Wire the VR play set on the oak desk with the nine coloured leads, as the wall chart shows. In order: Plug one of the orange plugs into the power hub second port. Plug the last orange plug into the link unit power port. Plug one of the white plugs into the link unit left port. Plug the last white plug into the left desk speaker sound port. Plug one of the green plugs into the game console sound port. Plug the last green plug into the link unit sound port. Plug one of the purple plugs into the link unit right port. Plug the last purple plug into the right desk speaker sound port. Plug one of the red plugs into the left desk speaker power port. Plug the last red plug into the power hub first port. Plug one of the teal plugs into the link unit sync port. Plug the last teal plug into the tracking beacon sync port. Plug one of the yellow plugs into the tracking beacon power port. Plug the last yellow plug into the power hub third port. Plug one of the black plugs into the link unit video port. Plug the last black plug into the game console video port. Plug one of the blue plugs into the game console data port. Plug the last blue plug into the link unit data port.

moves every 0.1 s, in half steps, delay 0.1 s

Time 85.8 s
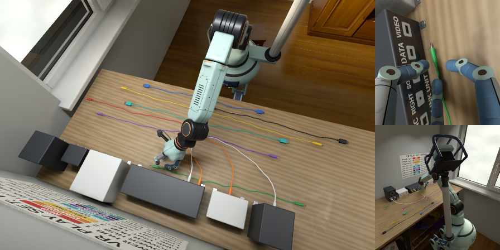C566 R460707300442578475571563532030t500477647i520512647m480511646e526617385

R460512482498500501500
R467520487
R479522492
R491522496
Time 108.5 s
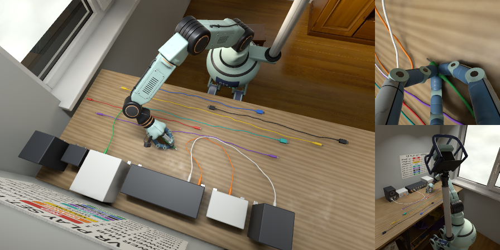C566 R469714323551578463438563546001t500494642i509503644m491502644e498627394

Rt500518487
R500496500t500517488
R500492500
R500492500
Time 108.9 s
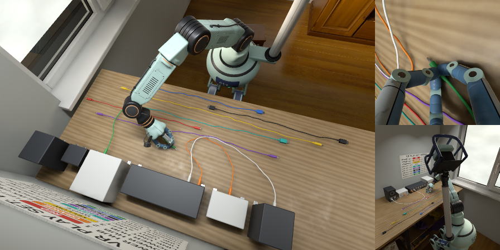C566 R469714323551578463438563546000t500496641i509502644m491502644e498626394

R500492500
R500488500
R500484500
R500480500
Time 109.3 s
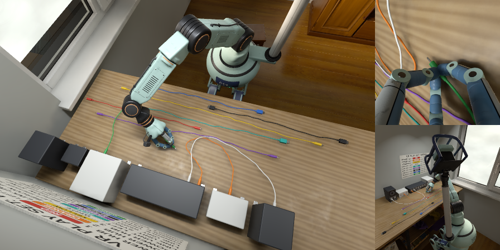C566 R469711323551578463438563546000t500496641i509502644m490501644e499625395

R500478500
R500478500
R500478500
R500486500
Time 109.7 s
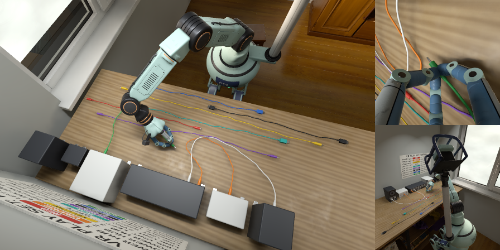C566 R469707323551578463438563546000t500496641i509502644m490501644e500623396

hold
hold
R500492500500506500500
R499482498500516500500
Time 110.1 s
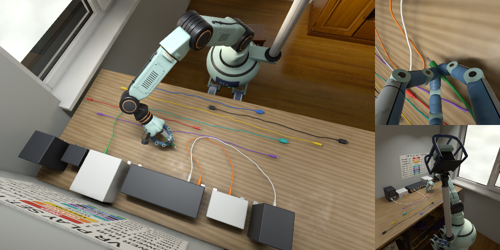C566 R469705323551578463438563547000t500496641i509502644m490501644e501622396

R499478496500526500500
R498480492500532500500
R496484487500538500500
R496486480500542500500
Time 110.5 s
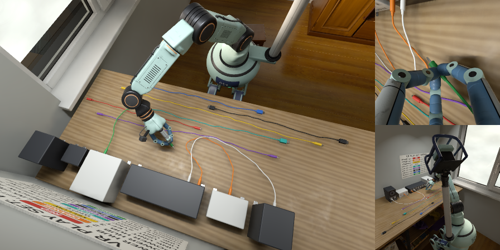C566 R469701321542578453449563558000t500496641i509502644m490501644e505615399

R495492476500542500500
R495500474500542500500
R494504473500544500500
R495506474501544502500
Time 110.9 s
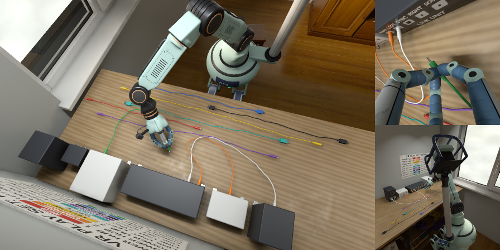C566 R467700315526577442470563571000t500496641i509502644m490501644e511611401

R495508476501544502500
R495510476498544501500
R495512474498542501500
R495512476501540502500
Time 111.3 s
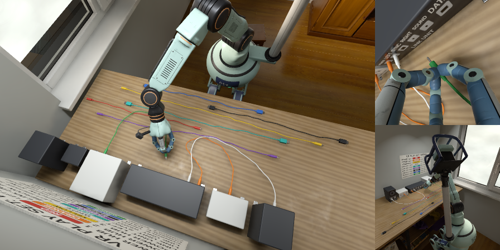C566 R465702310505577436494564577000t500496641i509503644m490501644e516608400

R496510480501536502500i471486474
R497510482500532500500
R496510480500524500500
R497510482500516500500
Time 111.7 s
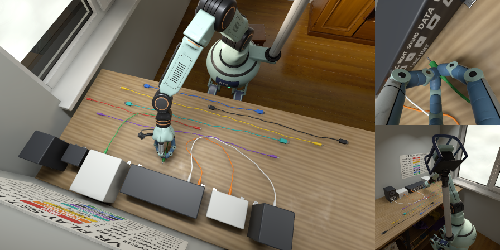C566 R464704305489577437514564576000t500496641i509503644m490501644e519608398

R497506488
hold
hold
hold
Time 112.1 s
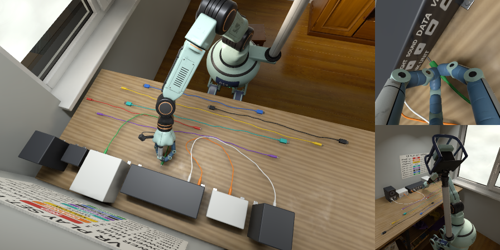C566 R463705303486577437518564575000t500496641i509503644m490501644e519609397

R497502490497498503500
R494502481495498506500
R494502479
R494500481
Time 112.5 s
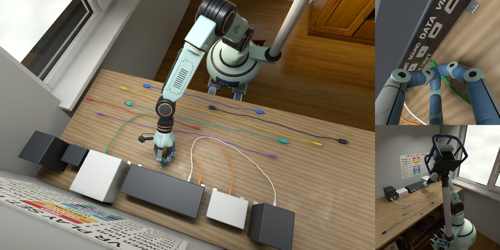C566 R462705300485575436515566574000t500496641i509503644m490501644e518610396

R496500487
R497500488
R497500490
R498500492
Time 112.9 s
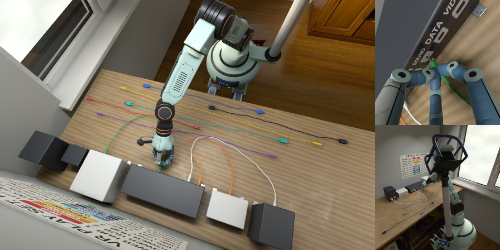C566 R461705297485575436515566574000t500496641i509503644m490501644e517612394

hold
R499500496
hold
hold
R497500497
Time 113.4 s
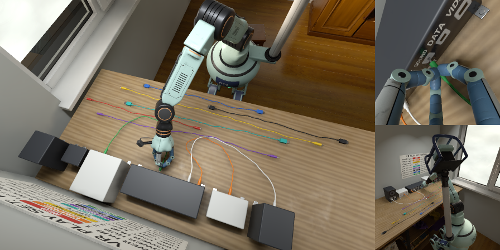C566 R461705297485575436515566573000t500496641i509503644m490501644e517612394

R496500493
R495500491
R497500488498500501500
R497502490
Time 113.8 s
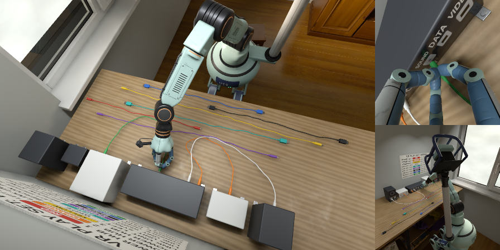C566 R461705296485575436515566573000t500497640i509503644m490502644e517613394

R498500492500500500500t500515489m530487474
R496500495t500508494i478489483m523491483
R499500498498500501500t500495502i494498496m507500496
R501502504490502503500t500485506i507505502m494507502
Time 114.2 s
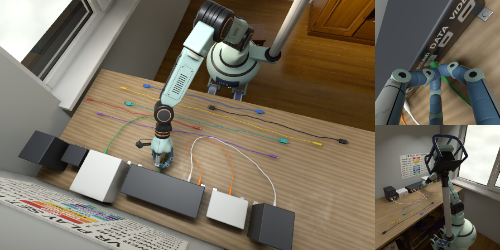C566 R461705295485575435515566573000t500495641i509504644m490502644e517613393

R505502509482502503500t500485506i509507503m492508503
R506504513478504504500t500489504i509507503m491509503
R506506513477504507500i506505502m495505502
R504508513475504507500i501501501m499501501
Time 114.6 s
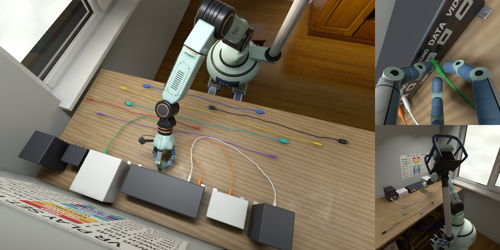C566 R462706297481564426514577563024t500481647i518510647m482510647e518611395

R502508514469506507500m501499500
R503510516465508508500t500502499i498499499m502499499
R502510514467508509500t500506498i494496497m506497497
R501508512474506510500t500501500i498498499m502499499
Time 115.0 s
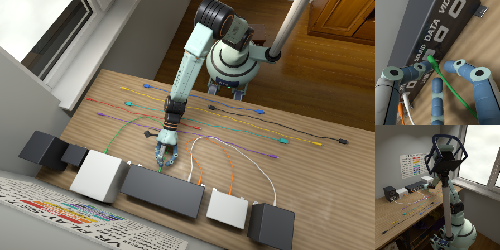C566 R463707300475544414513590543020t500483646i516509646m484509646e516612394

R500504506485504506500t500503499i494497498m505497498
R501502502494502502500t500498501i501501501m498501501
R500500500
Rt500500501i501500501m499500501
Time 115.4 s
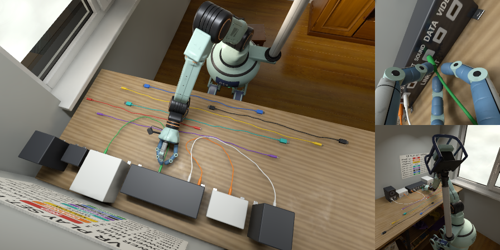C566 R463708301472538412511593536017t500483646i514508646m486509646e515614393

Rt500508497i491495496m509495496
Rt500503500i498499501m503498501
Rt500509496i489494494m510494494
Rt500497501i503502502m497502502
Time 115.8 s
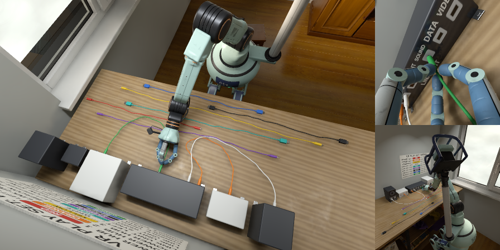C566 R463708301472538412511593536006t500489645i509505645m491505644e515614393

Rt500503499i496497498m504497498
Rt500501500i498499500m502499500
Rt500503499i496498498m504498498
Rm503499499
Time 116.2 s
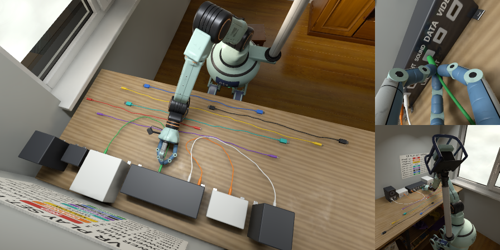C566 R463708301472538412511593536003t500489645i508504644m492504644e515614393

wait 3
R501500498
R500500494499498498500
R499498490
R496498487
R496498485i497498499
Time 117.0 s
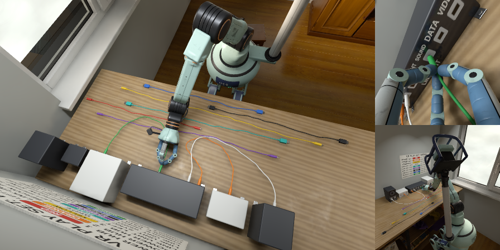C566 R463708300473538411511593536003t500490644i508505644m492505644e515614393

R495498483
R494498481
R496498480
R497500482
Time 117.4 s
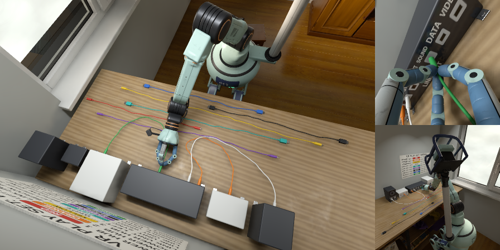C566 R462707299473538411512593536003t500491644i508505644m492506644e515615393

Rt500502500i496497499m503497499
Ri495496498m505496498
Rt500503499i493495496m506495497
hold
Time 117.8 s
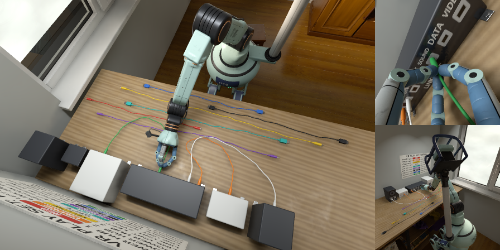C566 R462707298473538411512593536002t500492644i508505645m492506644e515615392

R499502496t500499500i496497498m503497498
R499502498t500493502i503501501m496501501
R500500500t500489503i508504502m492504502
R501500502t500490503i509505502m491504502
R501496504
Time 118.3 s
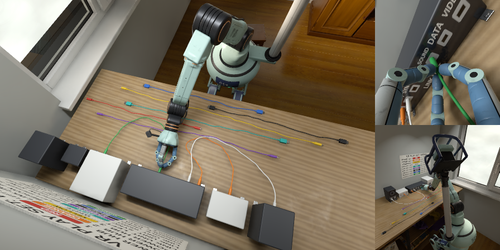C566 R462707298473538411511593536015t500484646i513507646m487508646e515615392

R503490510t500498500i503502500
R510476522501496502500m499500500
R525462535503490503500
R548454542507476504500
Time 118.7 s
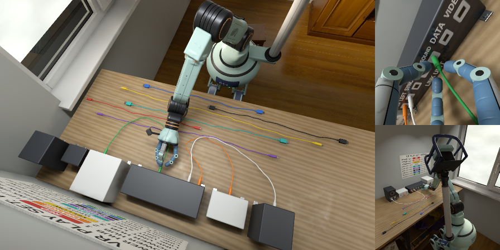C566 R464703301475538411510593536024t500480646i517510646m483510647e518610397

R572454542512462505500
R597464534515450508500
R616476521517444510500t500504500i497498500m503499500
R626486512519444509500t500507497i492495496m509495496
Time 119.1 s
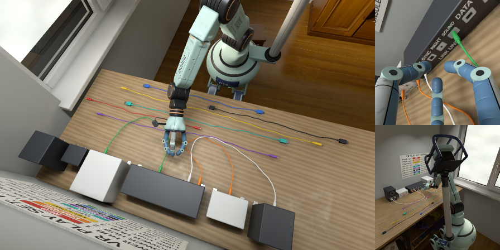C566 R482695309498545411493589545023t500480646i517510646m483509646e525601406

R626494505519444507500t500503500i497498500m503499500
R628496503519442507500t500507497i491495495m509495495
R630496502517442508500t500497501i503502501m498502501
R632494502517442510500t500505498i493496497m507496497
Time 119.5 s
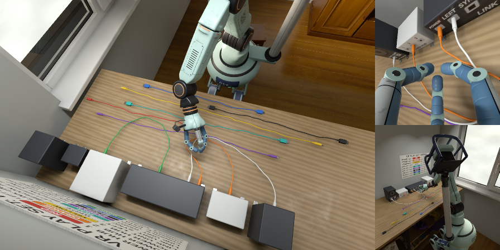C566 R510694311529557423468581548007t500488644i510506644m490505644e531597408

R629494500519442509500t500496502i505503503m495503503
R627496499519442507500t500503499i497498499m503498499
R629498500517442508500t500496502i505503503m495503503
R629504500517444508500
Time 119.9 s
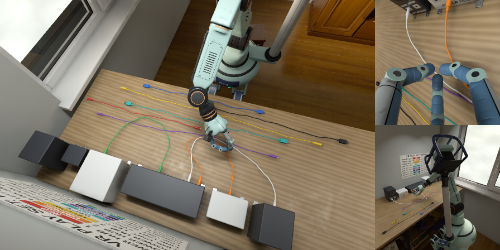C566 R538693312551568448443572540008t500487645i510506644m490506644e536597406

R627512499517444508500
R612530497517450508500
R588546495512460507500
R560554497507476502500
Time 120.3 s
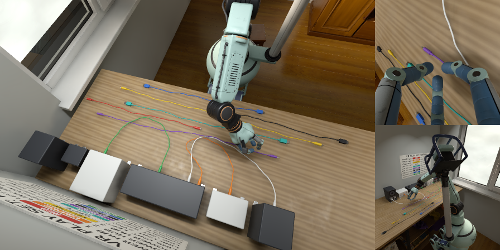C566 R563698312560577479427564523016t500484646i514508647m487508647e540603395

R531552499
R512532499500498500500
hold
hold
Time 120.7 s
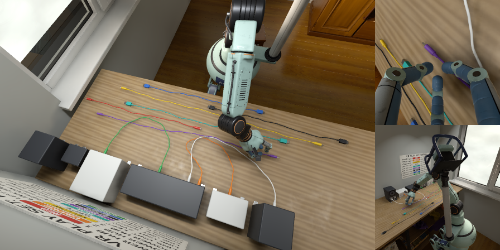C566 R570707312561578485424563519016t500484647i514508647m487508647e541607391

hold
R513500496
R527502492500502500500
R535506490
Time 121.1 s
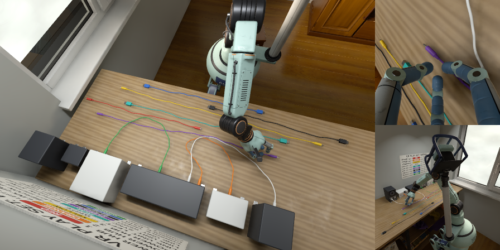C566 R573707311561578484425563519016t500484647i514508647m487508647e542607391

R537510489500502500500
R535514490
R531518491
R523520493
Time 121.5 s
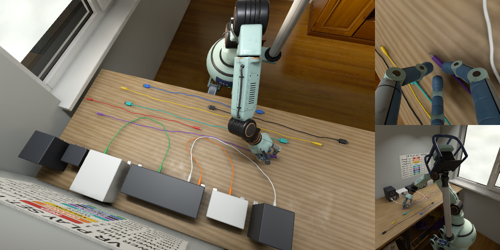C566 R580710309561578484425563520016t500484647i514508647m487508647e545609388

R513520496
R508520500
R504516499
hold
